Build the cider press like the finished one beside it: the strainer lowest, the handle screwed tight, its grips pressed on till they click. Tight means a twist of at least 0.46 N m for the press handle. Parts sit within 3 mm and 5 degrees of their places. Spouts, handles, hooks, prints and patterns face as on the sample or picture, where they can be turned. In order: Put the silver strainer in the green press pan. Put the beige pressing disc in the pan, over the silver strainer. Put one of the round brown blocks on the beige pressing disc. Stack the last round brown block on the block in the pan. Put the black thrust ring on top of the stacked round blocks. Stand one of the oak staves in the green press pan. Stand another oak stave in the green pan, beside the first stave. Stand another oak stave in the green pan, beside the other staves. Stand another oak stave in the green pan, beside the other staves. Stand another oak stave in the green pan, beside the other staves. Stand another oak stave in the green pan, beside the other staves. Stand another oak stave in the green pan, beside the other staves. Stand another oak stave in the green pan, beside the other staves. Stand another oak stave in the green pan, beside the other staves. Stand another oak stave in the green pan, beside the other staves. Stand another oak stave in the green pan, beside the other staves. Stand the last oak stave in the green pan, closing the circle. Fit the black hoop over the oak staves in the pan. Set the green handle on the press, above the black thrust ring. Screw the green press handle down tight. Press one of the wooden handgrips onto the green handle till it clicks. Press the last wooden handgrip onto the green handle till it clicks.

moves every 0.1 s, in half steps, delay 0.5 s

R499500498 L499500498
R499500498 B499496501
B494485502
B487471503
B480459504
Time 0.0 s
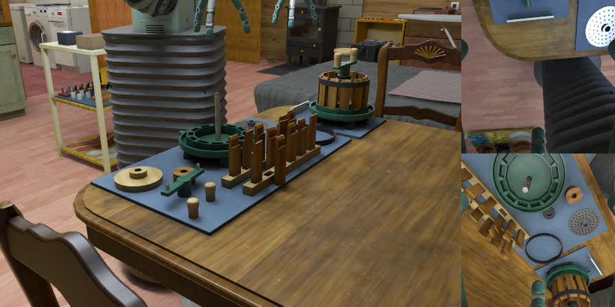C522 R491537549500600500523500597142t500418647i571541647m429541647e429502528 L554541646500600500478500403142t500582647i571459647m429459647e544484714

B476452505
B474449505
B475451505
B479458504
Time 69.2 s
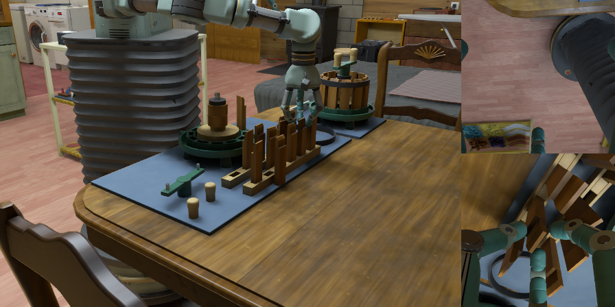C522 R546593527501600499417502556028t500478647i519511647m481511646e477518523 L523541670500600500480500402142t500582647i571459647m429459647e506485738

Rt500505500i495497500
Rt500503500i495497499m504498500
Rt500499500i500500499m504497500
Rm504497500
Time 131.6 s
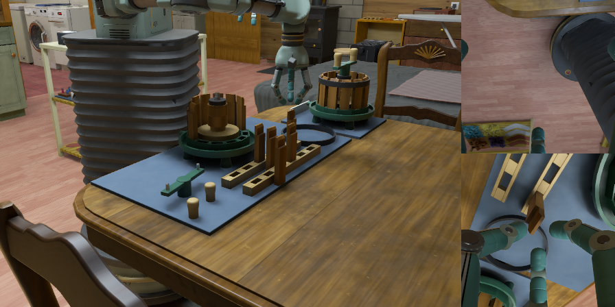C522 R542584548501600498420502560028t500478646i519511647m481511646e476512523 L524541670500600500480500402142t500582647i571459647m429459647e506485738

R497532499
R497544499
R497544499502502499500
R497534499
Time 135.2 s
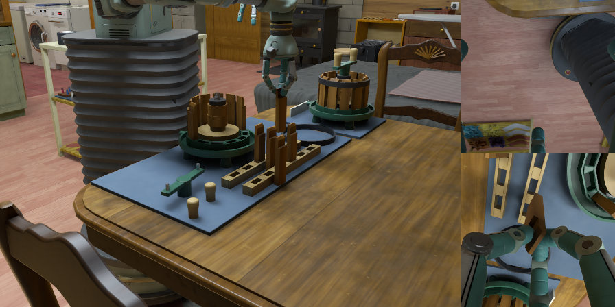C522 R532576541501600498440502580002t500487645i506504644m496504645e468508516 L523541670500600500480500402142t500582647i571459647m429459647e506485738

R428480469500548500500
R426484475500548500500
R425490480500548500500
R424494483500548500500
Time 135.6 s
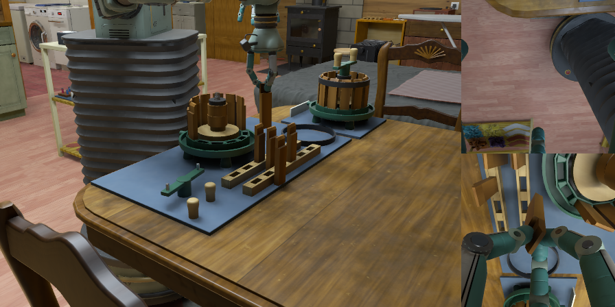C522 R520570534501600498468502595002t500487645i506504644m496504645e454506507 L523541670500600500480500402142t500582647i571459647m429459647e506485738

R422498483500548500500
R420498484501546502500
R420498484501546502500
R421498486500546500500
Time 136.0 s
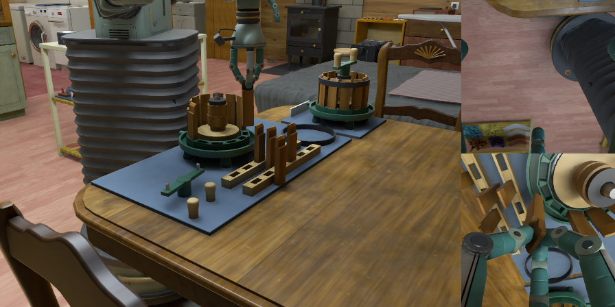C522 R507568529500600498497502600002t500487645i506504644m496504645e443507502 L523541670500600500480500402142t500582647i571459647m429459647e506485738

R425502486500546500500
R431510488500542500500
R449528491501530502500
R471542496
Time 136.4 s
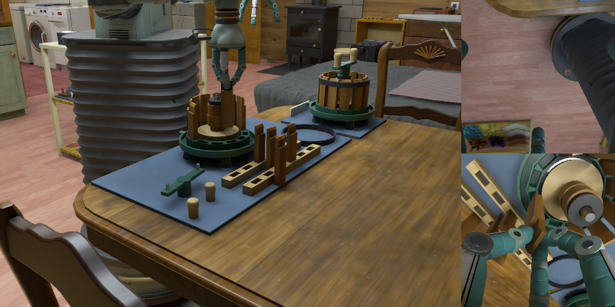C522 R494568526500600499524501597002t500487645i506504644m496504645e430510498 L523541670500600500480500402142t500582647i571459647m429459647e506485738

R488536499
R496520500498502501500
hold
hold
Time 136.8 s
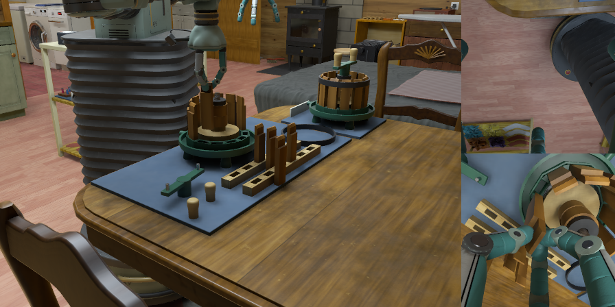C522 R483570524500600499548501588002t500487645i506504644m496504645e419513496 L523541670500600500480500402142t500582647i571459647m429459647e506485738

R498498501
hold
R500500504
R501504511501502502500e512492501
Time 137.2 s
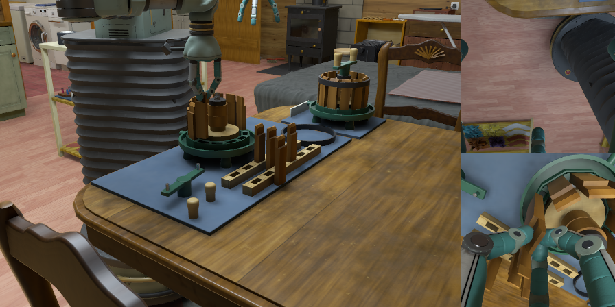C522 R481574524499600499550502587002t500487645i506504644m496504645e418514496 L524541670500600500480500402142t500582647i571459647m429459647e506485738

R502510514
R502516514501504502500
R501526511
R500532504
R498534501
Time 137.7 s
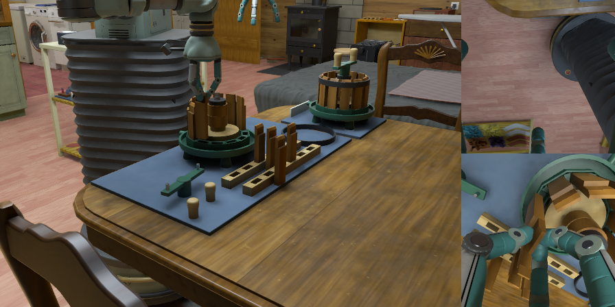C522 R481575524498600498550502586002t500487645i506504644m496504645e418514496 L523541670500600500480500402142t500582647i571459647m429459647e506485738

R497534499
R498524501
R498514501
hold
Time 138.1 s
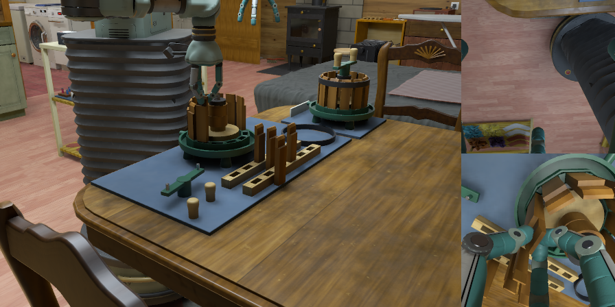C522 R482579526498600499552502586002t500487645i506504644m496504645e421514496 L523541670500600500480500402142t500582647i571459647m429459647e506485738

hold
hold
Rt500523486i474484478m526483476
Rt500508496i490494494m510494493
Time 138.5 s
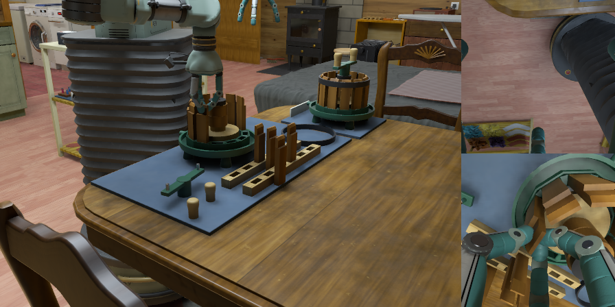C522 R482584526498600499552502586002t500487645i506504644m496504645e421516496 L523541670500600500480500402142t500582647i571459647m429459647e506485738

Rt500499500i501500500m499500500
Rt500498500i502501500m498501500
Rt500497500i503501500m498501500
Rt500497500i503502500m497502500
Rt500494500i507504501m490505500
Rt500494500i508504501m490504500
Rt500498500
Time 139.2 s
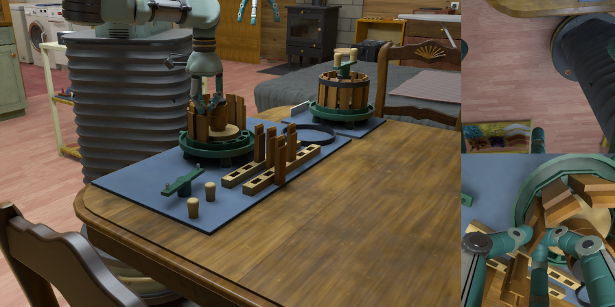C522 R482584526498600499552502586005t500485646i507505645m495505646e421516496 L523541670500600500480500402142t500582647i571459647m429459647e506485738

Rt500501500i504502501m495501501
R498494501i502501501
R498478501
R500458500500498500500
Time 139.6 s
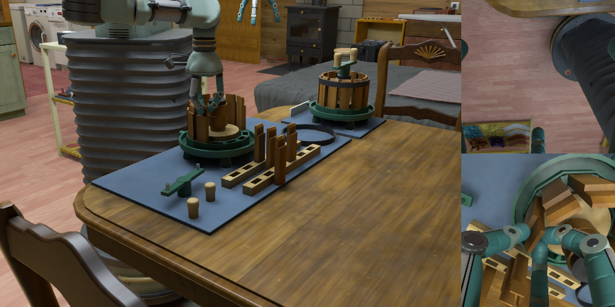C522 R482584526498600499552502586016t500480646i512508645m489508646e421516496 L523541670500600500480500402142t500582647i571459647m429459647e506485738

R507440497500492500500
R516436492500484500500t500499500i502501500m498501500
R532452487502472499500
R543474482502462499500
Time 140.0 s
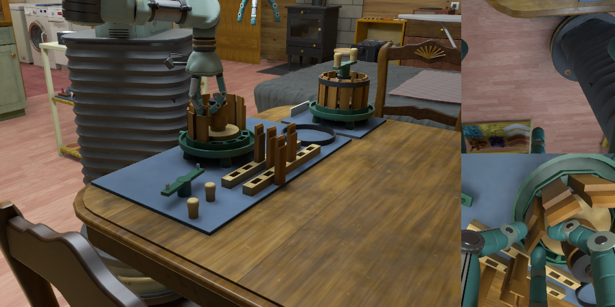C522 R482584526498600499552502586024t500479646i517510646m483510646e421516496 L523541670500600500480500402142t500582647i571459647m429459647e506485738

R550492479502454499500
R552500480500452500500
R552504480499450498500
R552506480499450498500e544488510
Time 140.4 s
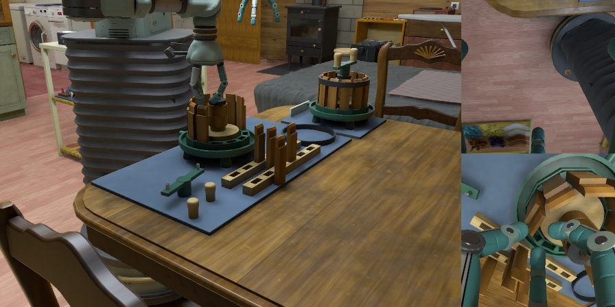C522 R484575526498600499547502588026t500479646i518511647m482510647e422513496 L523541670500600500480500402142t500582647i571459647m429459647e506485738

R552510478501452497500e543486511
R552512478501452497500e543494511
R550514479499452498500e545500512
R551514481499450498500e546498514
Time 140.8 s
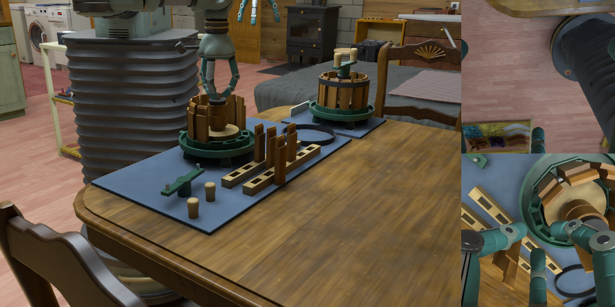C522 R491573523498600499525501597028t500478646i519511647m481511647e427512497 L523541670500600500480500402142t500582647i571459647m429459647e506485738

R551514481499450498500
R550516479499450498500
R550514479499452498500
R550516479499452498500
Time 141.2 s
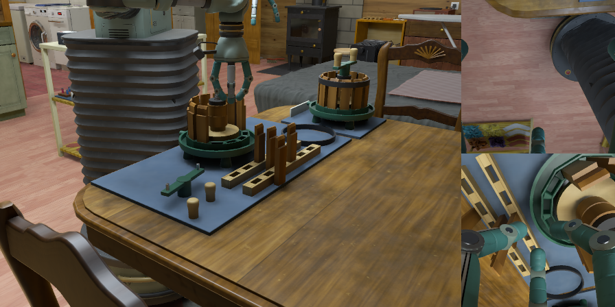C522 R502575519499600499493501600028t500478646i519511647m481511647e436510499 L523541670500600500480500402142t500582647i571459647m429459647e506485738

R550516479499452498500
R551518481499452498500
R547520483499454498500
R541524483499460498500
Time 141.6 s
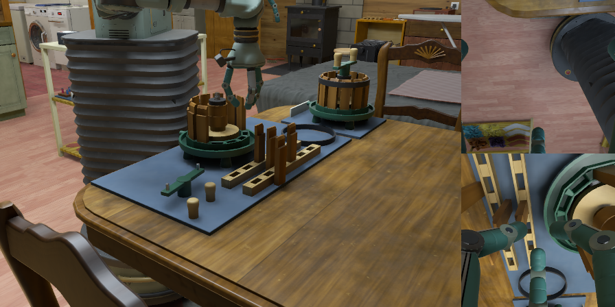C522 R511578515500600499464501593028t500478646i519511647m481511647e444510502 L523541670500600500480500402142t500582647i571459647m429459647e506485738

R525518488499474498500
R513508494499486498500
hold
hold
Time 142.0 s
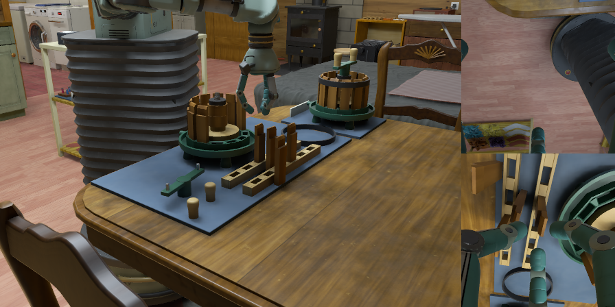C522 R519581512500600499442501582028t500478646i519511647m481511647e449510504 L523541670500600500480500402142t500582647i571459647m429459647e506485738

hold
R497506499
R497516499
R497532499
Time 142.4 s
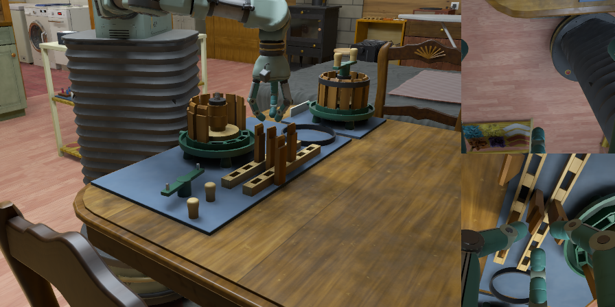C522 R525584510501600499428502569028t500478646i519511647m481511647e455512507 L523541670500600500480500402142t500582647i571459647m429459647e506485738

R497544499
R498544501
R498534501
R498518501
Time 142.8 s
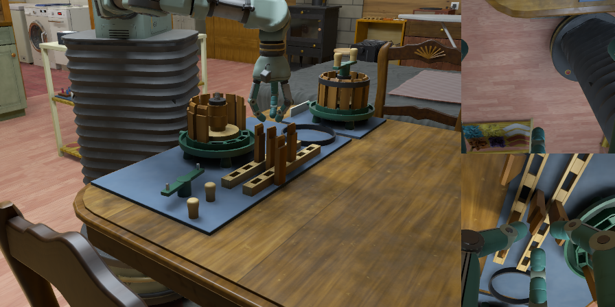C522 R525586510501600498428502569028t500478646i519511647m481511647e455513507 L523541670500600500480500402142t500582647i571459647m429459647e506485738

hold
hold
Rt500503500i496498500m504498500
Rt500504500i496497500
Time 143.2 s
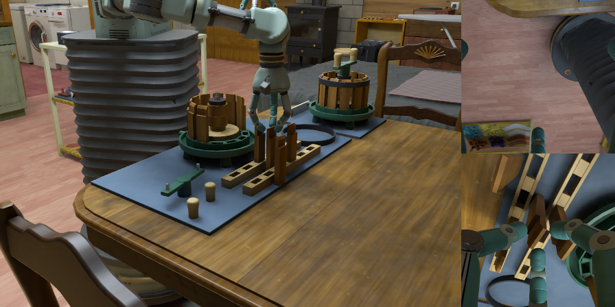C522 R525593510501600498428502569028t500478646i519511647m481511647e455516507 L523541670500600500480500402142t500582647i571459647m429459647e506485738

Ri496497500m504498500
Rt500504501i495497500m505498500
Rt500504501i495497500m504498500
Rt500504500i495497500m504497500
Rt500506500i495497500m505497500
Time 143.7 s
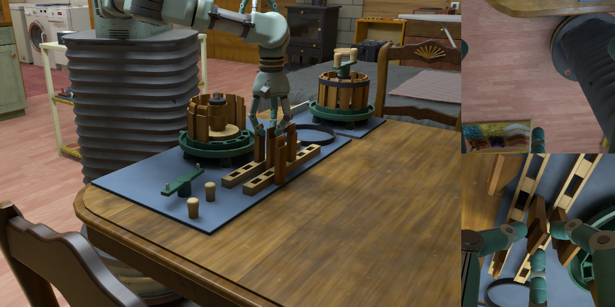C522 R525594510502600498428502569027t500479646i519511647m481511647e455517507 L523541670500600500480500402142t500582647i571459647m429459647e506485738

Rt500501500i497498500m505497500
Ri500500499m505497499
Rt500500499m506496499
Rm506496499
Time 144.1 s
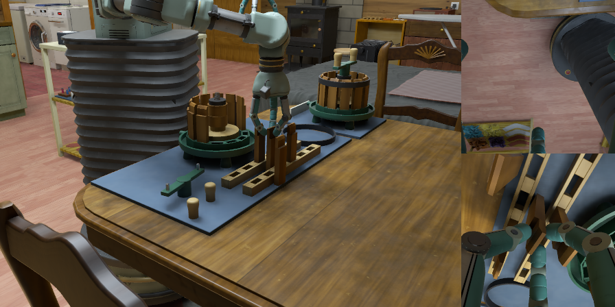C522 R525594510501600498428502569016t500484647i513508647m486508647e455517507 L523541670500600500480500402142t500582647i571459647m429459647e506485738

Rt500508497i493495497m507495496
Rt500520489i478487485m520487484
Rt500530480i467481472m530481470
R497496499t500533476i467480468m532478465
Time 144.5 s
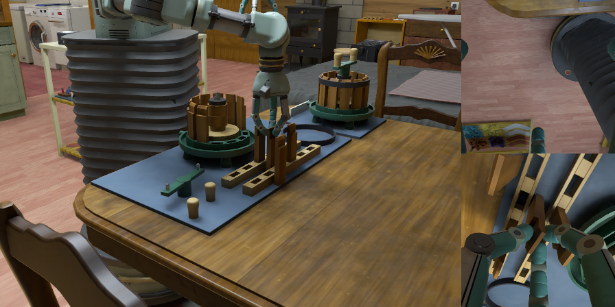C522 R525594510502600498428502569010t500485648i511507647m491506647e455517507 L523541670500600500480500402142t500582647i571459647m429459647e506485738

R498482501t500532478i468480468m531478467
R497464499t500530479m532479466
R492438493500502500500
R484422481500506500500
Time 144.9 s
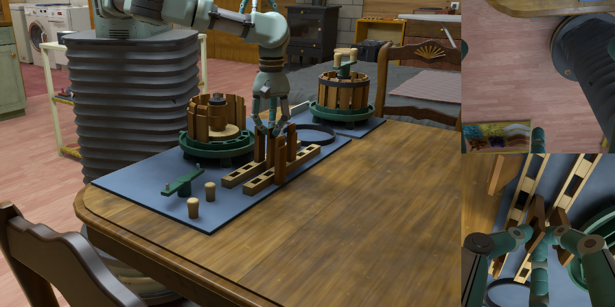C522 R525594510501600498428502569004t500486647i507505645m495505646e455517507 L523541670500600500480500402142t500582647i571459647m429459647e506485738

R465426454500516500500
R448444427500526500500
R435462407501534502500
R428472401503536501500
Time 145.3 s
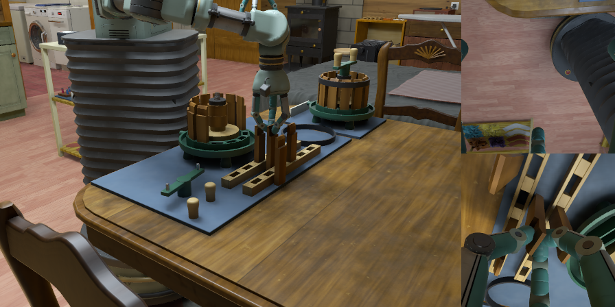C522 R525592510501600498428502569002t500488646i506505644m496505645e455516507 L523541670500600500480500402142t500582647i571459647m429459647e506485738

R428476417500538500500
R431476442500538500500
R437476483500538500500
R443476520500538500500
